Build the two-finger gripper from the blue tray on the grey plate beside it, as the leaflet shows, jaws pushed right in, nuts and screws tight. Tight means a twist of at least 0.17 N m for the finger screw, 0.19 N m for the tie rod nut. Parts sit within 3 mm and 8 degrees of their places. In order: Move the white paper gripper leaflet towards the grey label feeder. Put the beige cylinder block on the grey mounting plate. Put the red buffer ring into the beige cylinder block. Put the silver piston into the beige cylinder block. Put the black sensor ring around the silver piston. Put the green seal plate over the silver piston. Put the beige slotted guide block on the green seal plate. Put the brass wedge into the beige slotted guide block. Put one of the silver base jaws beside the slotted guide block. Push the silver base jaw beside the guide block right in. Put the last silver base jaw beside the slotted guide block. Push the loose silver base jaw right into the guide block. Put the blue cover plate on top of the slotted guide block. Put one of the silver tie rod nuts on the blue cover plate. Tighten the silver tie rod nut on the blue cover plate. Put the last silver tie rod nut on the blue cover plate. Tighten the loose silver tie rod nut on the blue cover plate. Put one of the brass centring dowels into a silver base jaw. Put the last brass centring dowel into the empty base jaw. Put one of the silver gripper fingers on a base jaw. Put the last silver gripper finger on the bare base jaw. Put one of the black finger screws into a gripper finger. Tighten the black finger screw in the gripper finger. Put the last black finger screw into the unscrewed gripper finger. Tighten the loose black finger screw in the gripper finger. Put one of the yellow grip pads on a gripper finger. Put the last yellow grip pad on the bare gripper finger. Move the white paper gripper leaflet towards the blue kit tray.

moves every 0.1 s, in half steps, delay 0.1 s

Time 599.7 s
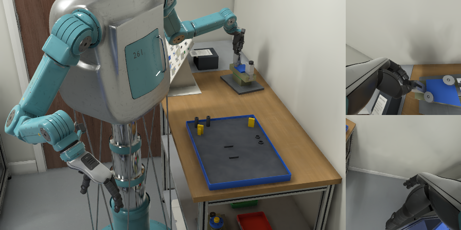C531 R445695476500600500586500449096t515488623i521606624m504606625e382675536 L571717769499600500431499428014t516467624i525438625m506438624e490668718

L500500502498596498500t501474489i496514495m500513495
L500500502498590500500t501477491i497512496m500512495
L499500504498584500500t501479492i497511496m500510496
L502500502498580500500t500480493
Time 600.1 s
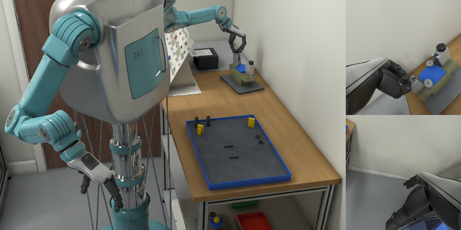C531 R445695476500600500586500449096t515488623i521606624m504606625e382675536 L571717769499600500401499489014t516467624i524438625m505438625e493658726

L502500500498558500500t500482494i498510497m501509497
L502500500498528500500t500482494m501508497
L500500500500508500500
Lt500482494i498509497
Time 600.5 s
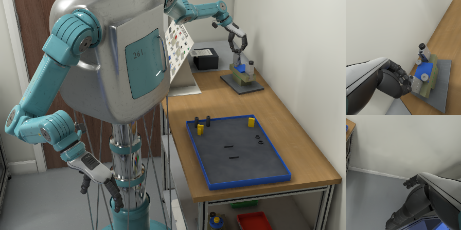C531 R445695476500600500586500449096t515488623i521606624m504606625e382675536 L571716769500600500403500523015t516468624i524438625m506438625e502653727

Lt499486495i498507497m500506497
Lt499492498i499504499m500503499
Lt500498500i500501500m500501500
Lt500501500i501500500m500499500
Lt500501500i500499500m500499500
L500500500t500501500i500498500m500498500
Lt500502500i500497500m500498500
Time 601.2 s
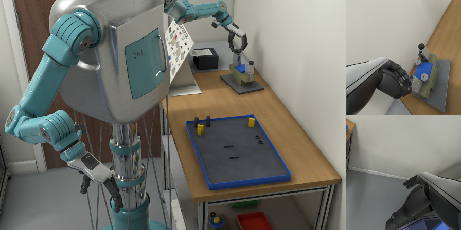C531 R445695476500600500586500449096t515488623i521606624m504606625e382675536 L571716769500600500403500523020t516470624i525436625m506435625e502653727

Lt500503500i500497500m500497500
hold
hold
Li499500500
Lt500501500i499500500
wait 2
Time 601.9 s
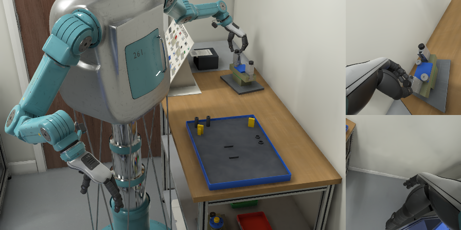C531 R445695476500600500586500449096t515488623i521606624m504606625e382675536 L571716769500600500403500523025t516473624i524433625m506433625e502653727

hold
Le497492506
hold
Le496488509
hold
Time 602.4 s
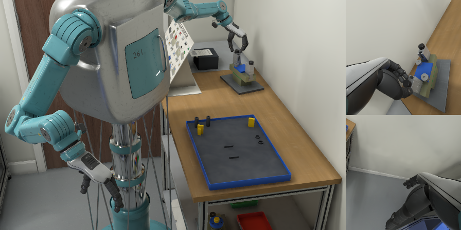C531 R445695476500600500586500449096t515488623i521606624m504606625e382675536 L571716769500600500403500523026t516474624i524433625m506433625e502651728

hold
hold
L500500500500486500500
L500500500500468500500
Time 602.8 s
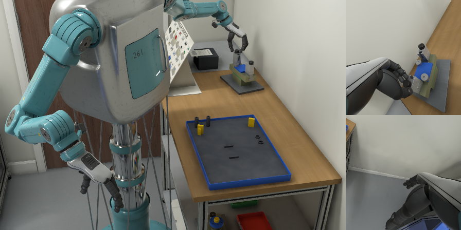C531 R445695476500600500586500449096t515488623i521606624m504606625e382675536 L571716769500600500402500519026t516474624i524433625m506433625e500651728

L498502500500444502500
L498502498500426500500e438542486
L500500498500416498500e450552472
L502498498500412498500
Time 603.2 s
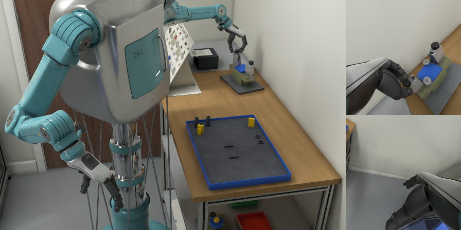C531 R445695476500600500586500449096t515488623i521606624m504606625e382675536 L571717769499600500402499479026t516474624i524433625m506433625e490656728

L502498500500410498500
L500500500500404500500
L502500500500392500500
L502500500502382500500
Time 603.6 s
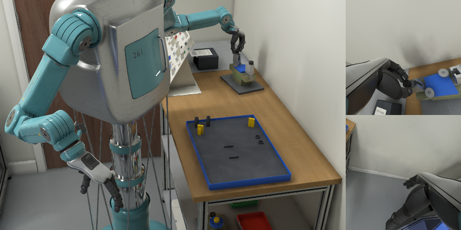C531 R445695476500600500586500449096t515488623i521606624m504606625e382675536 L571716769500600499446499416026t516474624i524433625m506433625e491667719

L502500500502380500500
L502500500500380502500
L502500500500380502500
L500498500502410502500
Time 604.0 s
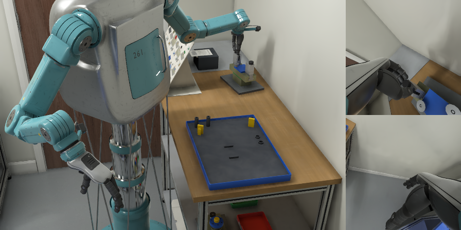C531 R445695476500600500586500449096t515488623i521606624m504606625e382675536 L572717769501600499519499402026t516474624i524433625m506433625e507668712

L498498500501456504500
hold
hold
L498500500
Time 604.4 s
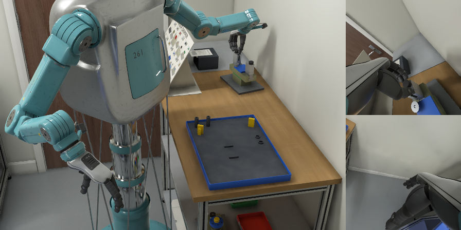C531 R445695476500600500586500449096t515488623i521606624m504606625e382675536 L572716769500600500547500412026t516474624i524433625m506433625e520662709

hold
hold
L500502500500504500500t500496500i500503500m500503500
L500502500500508498500t500495500i500505500m500505500
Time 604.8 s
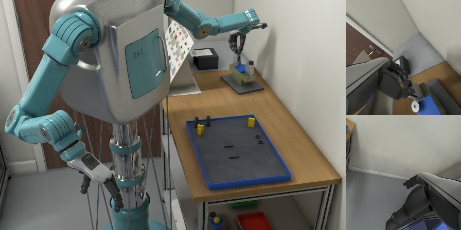C531 R445695476500600500586500449096t515488623i521606624m504606625e382675536 L571716769500600500546500411024t516473624i524434625m506434625e520663709

L500500500500516498500t499495500i500505500
L500500500500532500500t500497499i500501499m500501499
L500502500500566500500t501484495i499507498m500506497
L500502500500598500500t503472488i498513495m499512494
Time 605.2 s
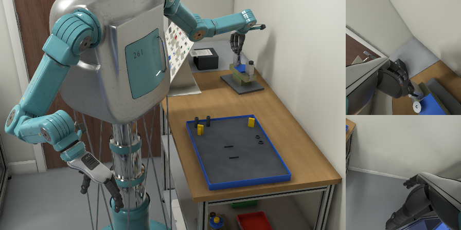C531 R445695476500600500586500449096t515488623i521606624m504606625e382675536 L572717769500600500521500402016t516468624i524437625m506437624e511667710

L498500502500614500500t503467485i497517494m499516493e386514539
L498500502500618500500t503467485m499516493
L498500502498618500500t503467484i497517493m500517492
L498500502498614500500t502469486i498516494m500516493
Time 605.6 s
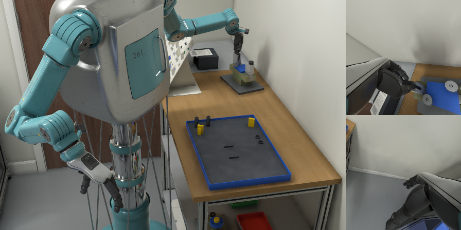C531 R445695476500600500586500449096t515488623i521606624m504606625e382675536 L571717769499600500441500419014t516466624i523438625m505438624e491667719

L500500502500602498500t502472488i498515495m500514494
L500500502498592498500t501474489i498513495m500513494
L500500502498586500500t501477491i498511496m500511495
L499500504498580500500t500479492i499510497m500510496
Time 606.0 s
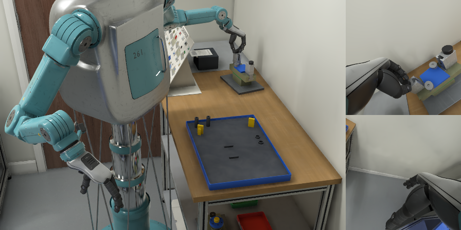C531 R445695476500600500586500449096t515488623i521606624m504606625e382675536 L571717769500600500403500476014t516467624i523438625m506438624e488658727

L501500504500578500500t500481493
L502500502500572500500t499482494i499509497m500509497
L502500500498546500500t499483494
Li498508497
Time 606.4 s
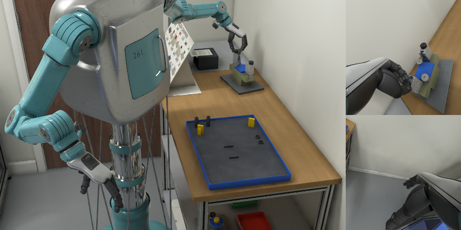C531 R445695476500600500586500449096t515488623i521606624m504606625e382675536 L571717769500600500403500523014t516467624i524439625m506438625e502652728

L500500500500502500500m500508496
hold
Lt500480493i498510497m500510496
Lt501478491i498511496m500511495
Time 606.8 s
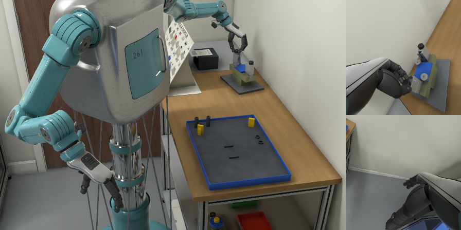C531 R445695476500600500586500449096t515488623i521606624m504606625e382675536 L571717769500600500403500524014t516467624i524438625m506437625e502651728

L500500500500494500500t500489497i499506499m500506498
L500500500500480500500t500501500i500499500m499500500
L500500500500458502500m500499500
L500502498500434500500t500501500i500498500m500498500e432536491
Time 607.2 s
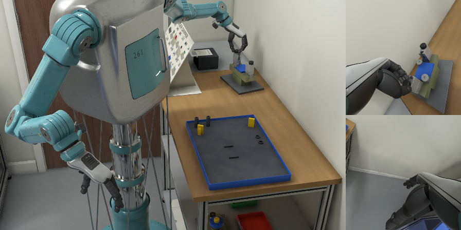C531 R445695476500600500586500449096t515488623i521606624m504606625e382675536 L571717769499600500400499509018t516469624i524437625m506436625e496654728

L500500498500418498500t500501500i500498500m500498500e439552476
L500498498498412498500t501502500i500497500m500497500
L500498500498408500500e484546466
L502500498500404500500t500502500i500499500m500499500
